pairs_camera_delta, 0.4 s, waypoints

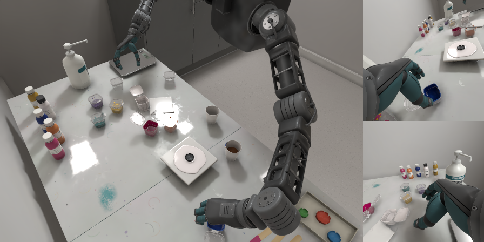R -243 -260 1132, 22 97 14, -94 25 -23, 66, tips 15 6 125, 21 87 126, 4 87 125, -13 87 122. L 102 268 690, 2 56 83, 98 15 -13, 65, tips 15 -7 125, 21 -87 125, 4 -88 125, -12 -88 122. Base. Camera 787, 0 -68 -74

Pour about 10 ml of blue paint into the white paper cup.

R: position x=+0 y=+0 z=+0 grip=+1 thumb thumb_x=+0 thumb_y=+0 thumb_z=+0 middle middle_x=+0 middle_y=+1 middle_z=+0 ring ring_x=+0 ring_y=+0 ring_z=+0 | L: position x=+4 y=+14 z=+23 rotation rx=-0.1 ry=-0.1 rz=-0.2 grip=+1 thumb thumb_x=+0 thumb_y=+0 thumb_z=+0 index index_x=+0 index_y=+0 index_z=+0 middle middle_x=+0 middle_y=+0 middle_z=+0 ring ring_x=+0 ring_y=+0 ring_z=+0 | base forward=+0 left=+0 turn_left=+0.0
